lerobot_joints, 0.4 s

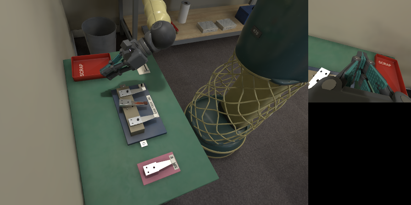R joints 82 26 94 106 29 82 82, 861 56 126, 82 2 -57, 2 -100 0, 0. Torso joints 638. Camera 891 522 605, -26 -52 -81, -95 30 11
{"j1.pos": 82.5, "j2.pos": 25.7, "j3.pos": 93.6, "j4.pos": 105.9, "j5.pos": 29.3, "j6.pos": 81.9, "j7.pos": 81.8, "grip.pos": 0, "t1.pos": 638.2}

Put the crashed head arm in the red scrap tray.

{"j1.pos": 82.5, "j2.pos": 24.9, "j3.pos": 93.5, "j4.pos": 105.9, "j5.pos": 29.1, "j6.pos": 82.6, "j7.pos": 82.3, "grip.pos": 34, "t1.pos": 638.2}
